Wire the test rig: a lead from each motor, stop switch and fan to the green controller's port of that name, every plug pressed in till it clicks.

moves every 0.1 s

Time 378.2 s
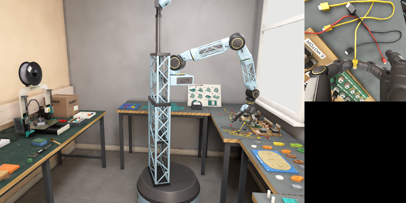C512 R704647686488599507432487572008t500482657i530595676m500514659r470595676e663474665

R513500480501532502500e497506488
R513500479501532500500
R513500479502532499500
R514501477503532499500
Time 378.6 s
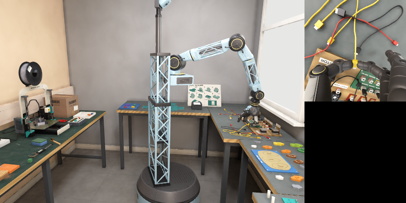C512 R710647677492599514474485595008t500482657i530595676m500514659r470595676e661476659

R517505475504531498500
R517510477504529497500
R511517485503520497500
R505521493502509498500t500505497m500492496
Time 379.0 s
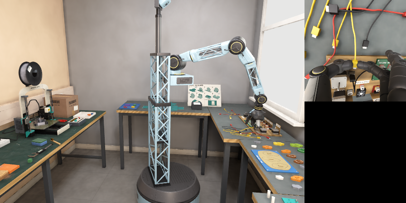C512 R716653669501598520508480598008t500482657i530595676m500514659r470595676e659482650

R502516499t500502499m500497499
Rt500499500m500500501
R499503501499500500500m500501500
Rt500499500
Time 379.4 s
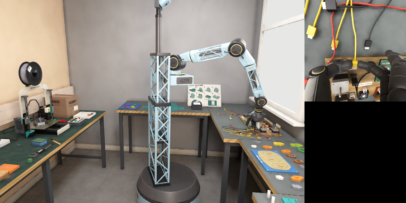C512 R716655668502598522509478597011t500481657i530595676m500516660r470596675e658486647

R500501502t500499500m500501499
Rt500497500m500502499
Rt500495499m500504499r500498501
Rt500496500
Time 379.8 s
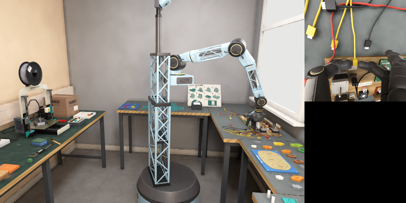C512 R716655668503598522509478597018t500478657i530595676m500519659r470596676e658486647

Rt500498500m500502500r500498501
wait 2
R500501501r500498501
R500497501
R500491501r500497501
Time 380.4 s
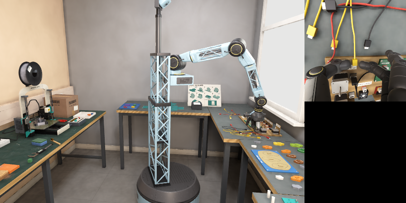C512 R716654669502598522509478597020t500476657i530595676m500520659r470594676e658486647

R500482501i500507497r500506497
R499477501i500516491m500501501r500519490
R500476500i500517490r500520489
R500480500t500500501i500516489r500518488
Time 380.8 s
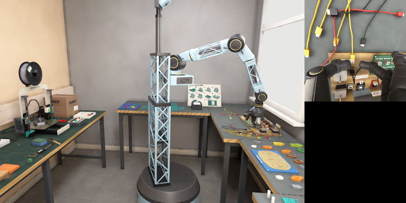C512 R716645669502598521509479597021t500476657i530611668m500520660r470612667e656478649

R500488500i500514490r500513490
Ri500510492r500510492
R500499500i500507495r500506495
Ri500504497
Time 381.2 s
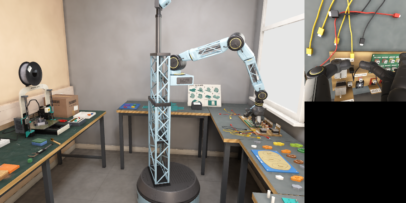C512 R716643669502598521509479597021t500476658i530624658m500520660r470623658e656475649

hold
Rr500501499
R498494502501500499500
R495483505502501498500
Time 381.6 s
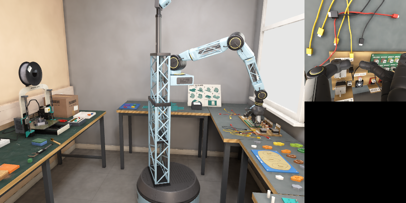C512 R716641669503598521509478597021t500476658i530625657m500520660r470624657e655474649

R486478511502502498500
R475482520500503500500
R475496522495503503500
R483514518490502506500e524494548
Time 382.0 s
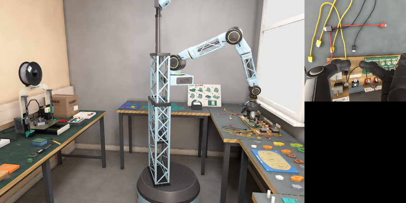C512 R707636677502598518513482598021t500476658i530625657m500520660r470625657e653464654

R490527513487502508500e531509555
R493530508488502507500e530517552
R496528504490501505500e525520543
R499521502494500504500e517517529
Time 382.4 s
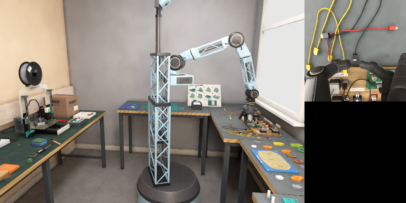C512 R704648679494600503516498599021t500476658i530625657m500520660r470625657e664470673

R500512501497500502500e509510515
hold
R499499499
hold
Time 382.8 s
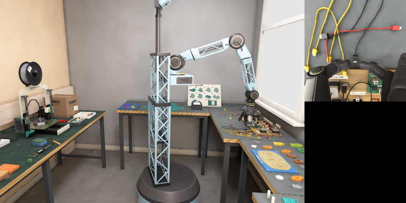C512 R704650679493600501516500599021t500476658i530625657m500520660r470625657e667472677

hold
R499512500
R498522501500500499500
R498524501
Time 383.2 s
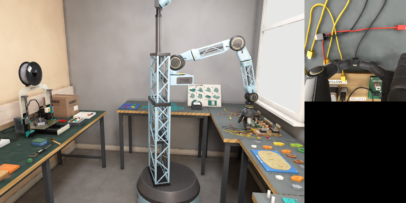C512 R703656679493600501516500599021t500476658i530625657m500520660r470625657e668476677

R500517500
R499510500
hold
hold
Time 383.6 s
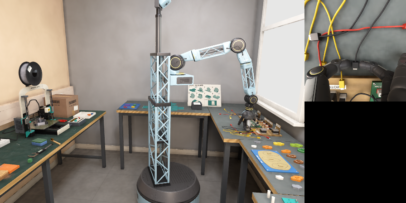C512 R703660679494600501516500599021t500476658i530625657m500520660r470625657e669481677

Rt500502500m500498500
Rt500505500m500495500
Rt500505500
Rt500505500m500495500
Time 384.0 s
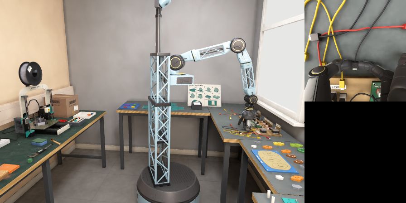C512 R703659679494600501516500599014t500480658i530625657m500517660r470625657e669480677

Rt500500499m500498499
Rt500504497i500497502m500492496r500495504
Rt500507496i500493506m500488494r500493506
Rt500508496i500493506m500487493r500492506
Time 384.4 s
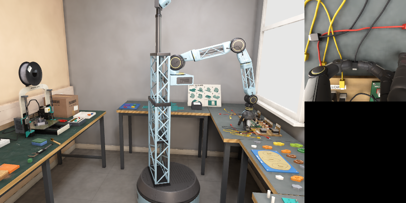C512 R703659679494600501516500599012t500481657i530620661m500516660r470621660e669480677

Ri500492506r500492506
R500500500i500492506r500492506
Ri500492506m500488494r500492506
Ri500492505r500492506
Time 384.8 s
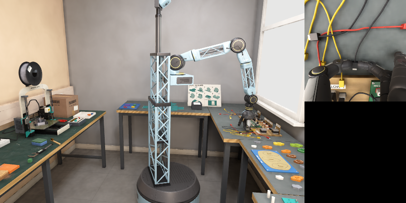C512 R703659680494600502516499599011t500481657i530614666m500515660r470617663e669480677

Ri500492505r500492506
R499498498i500492505r500492505
R499493498i500492505r500492505
R500485499i500492505r500492505
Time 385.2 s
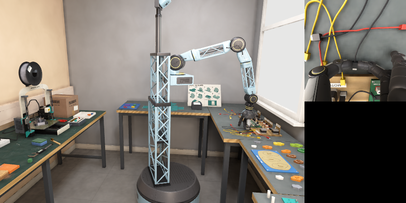C512 R703657679494600502516499599011t500481657i530605671m500515660r470609668e669479676

R500479500i500493504r500492505
R500484500i500495503r500492505
Ri500496502r500492505
Rr500491504
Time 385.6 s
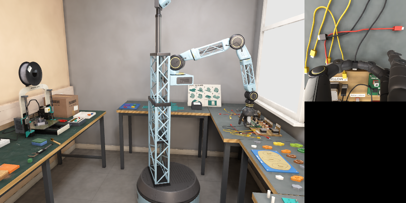C512 R703652679494600501516500599011t500481657i530599675m500515660r470600674e667474677

hold
Ri500498500r500496502
R499499502500499500500
R496494513502495498500i500497501
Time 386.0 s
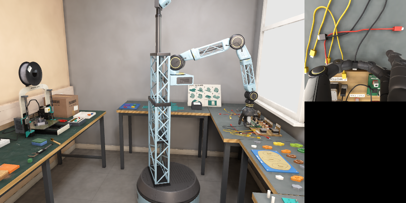C512 R703652680494600501515500599011t500481657i530596675m500515660r470595676e667474677

R491488527504491495500
R485484538506484491500
R483484545507477489500
R481487547507472488500
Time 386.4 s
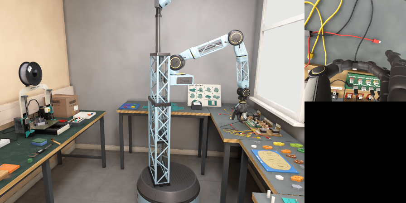C512 R697645697506599510487491599011t500481657i530595676m500515660r470595676e664466678

R479491549506469487500
R477495548503467487500
R477498548500466489500e508494549
R477501548497465491500e508497558
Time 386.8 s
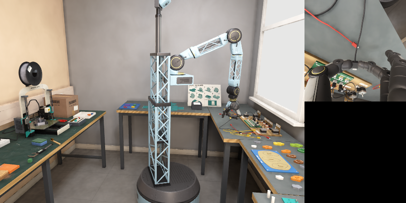C512 R687643718516597519439494579011t500481657i530595676m500515660r470595676e665461691

R477503546495466493500e506500561
R480504541493470496500e503501557
R485505537492473499500e501501553
R487506537492474501500e499502556
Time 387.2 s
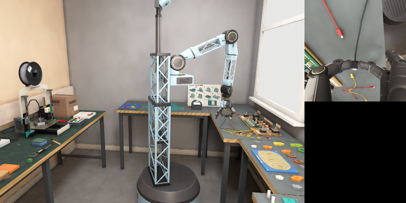C512 R679645735513598516411504545011t500481657i530595676m500515660r470595676e667461716

R488508540491474503500e496504562
R489510545490474505500
R490513549490474508500
R492516548490476509500
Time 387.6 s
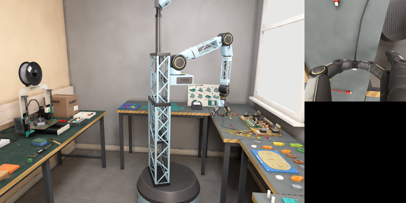C512 R674650755500600505400499507011t500481657i530595676m500515660r470595676e664465740

R496522530493484506500
R499527510497492503500t500506497m500490495
R500520499499497502500t500502499m500496498
Rt500499500m500500501
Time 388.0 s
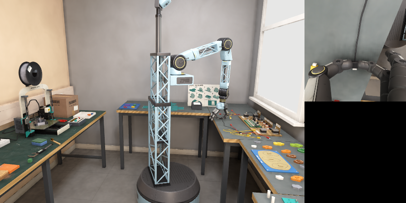C512 R674659759494600499400494495012t500480658i530595676m500516660r470595676e666475747

Rm500501500
Rt500499500
Rt500499500m500501499
Rt500497500m500502499
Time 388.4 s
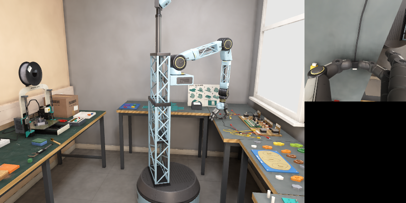C512 R673659759494600499400494495016t500479658i530595676m500518660r470595676e666475747

R500500500t500495500i500508496m500505500r500509496
Ri500519490r500517491
Rt500498500i500520488r500521487
Ri500516489r500518487
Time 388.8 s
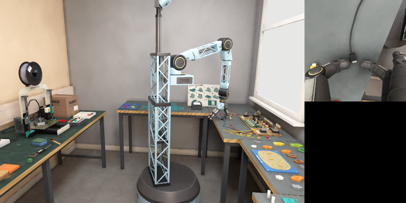C512 R673659759494600499400494495024t500475658i530613666m500522660r470613666e666475747

Ri500511491
Ri500509493r500508493
R500496500
R500490500r500503497
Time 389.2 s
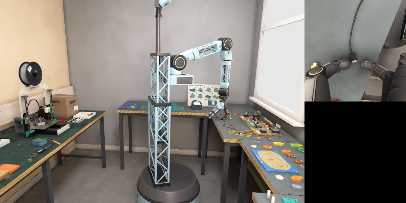C512 R674658759494600499400494495024t500475658i530624658m500522660r470623658e666474747

R500483500i500501499
R499478500r500501499
R500476500
R500479499500500500500
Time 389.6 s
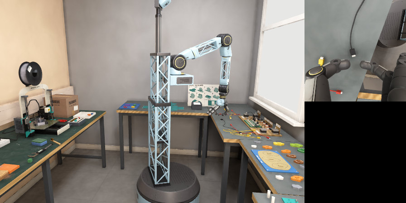C512 R673649759495600499400495495024t500475658i530623658m500523660r470624657e664466745

R500487499i500502498
R500495500
hold
hold
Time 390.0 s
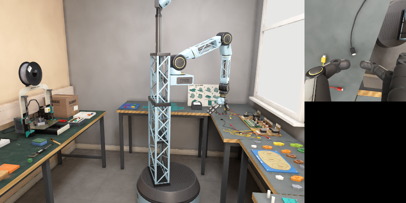C512 R674646759495600499400495495024t500475658i530623659m500523660r470624657e663463743

R502499486t500501500i500502498m500498500
R505498470500501499500m500499500
R508497454500503499500t500502499i500501499m500496498r500499501
R510497445500504498500t500501500i500502498m500499500r500501500
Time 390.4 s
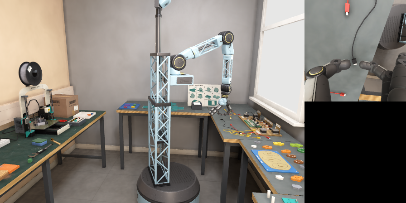C512 R676645745496600499400496498021t500476657i530622660m500520659r470624657e664462736

R511497439500504498500i500503497
R511498438501504498500t500502500i500502498m500496499r500498502
R511498439500504498500t500501500i500503497m500499500r500499500
R510501444500503498500m500499500
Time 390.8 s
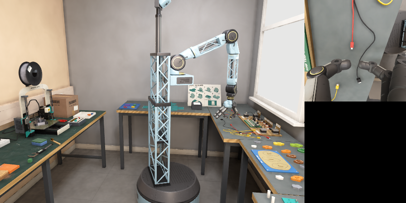C512 R681645719499600500400499503018t500477657i530621661m500518659r470623658e666460715

R507511463500502499500t500504499i500502498m500495498r500498502
R504519481t500501501i500504496m500500501r500501499
R502515494t500501500i500504496m500499500r500501500
R500505499499500499500m500503501
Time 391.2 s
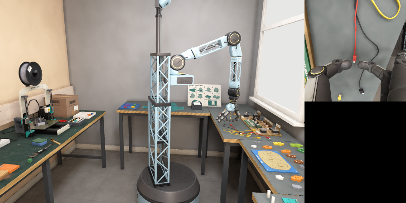C512 R683651711499600500400499505015t500479658i530620661m500517659r470625657e669466706

Rt500501500i500505496
hold
R501502500500501500500
R501512502501501500500i500504496
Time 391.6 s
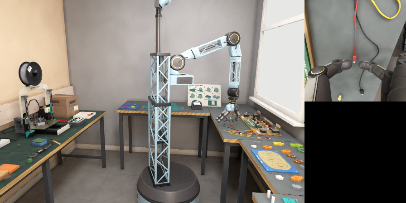C512 R683651711500600500400500505016t500479658i530623659m500519660r470625657e669466709

R501522504502501500500i500503497
R500524504
R500519502501500500500
R500510501
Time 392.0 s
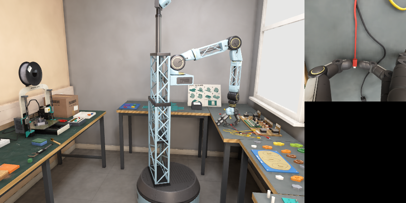C512 R683660713500600502400500506015t500480657i530623659m500519659r470625657e672475709

hold
Rt500503501i500502498m500497501
Rt500504501m500496501
hold
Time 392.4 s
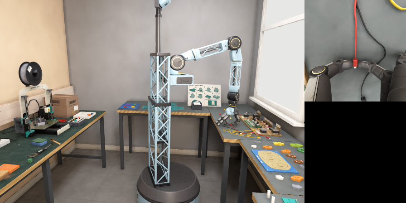C512 R683660713500600502400500506010t500482657i530622659m500516659r470625657e672475708

Rt500503501m500496501
Rt500499500m500499500
Rt500501499i500499500m500495498r500498502
Rt500504497i500496503m500491495r500494505
